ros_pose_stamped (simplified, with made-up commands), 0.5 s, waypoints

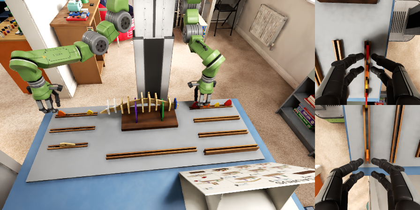R 404 -537 82, 0 0 -100, 100 0 0, 17, tips 18 -17 147, 18 17 147, -18 16 147, -18 -17 147. L 405 206 67, 0 0 -100, -100 0 0, 16, tips 18 16 147, 18 -16 147, -18 -16 146, -18 16 147. Base. Camera 987 -115 698, -67 10 -74, 11 99 4
right_pose: {position: {x: 0.4037, y: -0.5372, z: 0.0825}, orientation: {x: 0.707, y: 0.707, z: 0.001, w: 0.001}}
right_gripper: {position: 0.0174}
right_thumb: {thumb_x: 0.0182, thumb_y: -0.0166, thumb_z: 0.1465}
right_index: {index_x: 0.0184, index_y: 0.0169, index_z: 0.1465}
right_middle: {middle_x: -0.0184, middle_y: 0.0164, middle_z: 0.1467}
right_ring: {ring_x: -0.0184, ring_y: -0.0170, ring_z: 0.1465}
left_pose: {position: {x: 0.4055, y: 0.2056, z: 0.0666}, orientation: {x: 0.706, y: -0.708, z: -0.001, w: 0.000}}
left_gripper: {position: 0.0156}
left_thumb: {thumb_x: 0.0181, thumb_y: 0.0157, thumb_z: 0.1466}
left_index: {index_x: 0.0184, index_y: -0.0159, index_z: 0.1466}
left_middle: {middle_x: -0.0184, middle_y: -0.0159, middle_z: 0.1463}
left_ring: {ring_x: -0.0184, ring_y: 0.0157, ring_z: 0.1468}
base: {forward: 0.0000, left: 0.0000, turn_left: 0.000}

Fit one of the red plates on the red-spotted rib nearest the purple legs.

right_pose: {position: {x: 0.4035, y: -0.5373, z: 0.0824}, orientation: {x: 0.707, y: 0.707, z: 0.001, w: 0.001}}
right_gripper: {position: 0.0178}
right_thumb: {thumb_x: 0.0182, thumb_y: -0.0167, thumb_z: 0.1465}
right_index: {index_x: 0.0184, index_y: 0.0172, index_z: 0.1466}
right_middle: {middle_x: -0.0184, middle_y: 0.0166, middle_z: 0.1462}
right_ring: {ring_x: -0.0184, ring_y: -0.0171, ring_z: 0.1465}
left_pose: {position: {x: 0.4057, y: 0.2055, z: 0.0607}, orientation: {x: 0.706, y: -0.708, z: 0.000, w: -0.001}}
left_gripper: {position: 0.0000}
left_thumb: {thumb_x: 0.0181, thumb_y: 0.0059, thumb_z: 0.1467}
left_index: {index_x: 0.0184, index_y: -0.0065, index_z: 0.1467}
left_middle: {middle_x: -0.0184, middle_y: -0.0078, middle_z: 0.1464}
left_ring: {ring_x: -0.0184, ring_y: 0.0058, ring_z: 0.1468}
base: {forward: 0.0001, left: 0.0001, turn_left: 0.000}
